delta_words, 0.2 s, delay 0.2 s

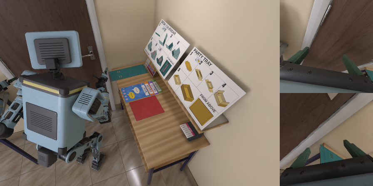R -360 1029 1188, 2 16 99, 45 -89 13, 109. L -1070 862 897, -7 39 92, 93 -31 21, 110. Base. Camera 1106, 0 75 66, 100 0 0

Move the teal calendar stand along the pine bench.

R right 16 down 51 away 4 tipaway 5 cw 1 tipright 13 close 63 L right 0 B500500500
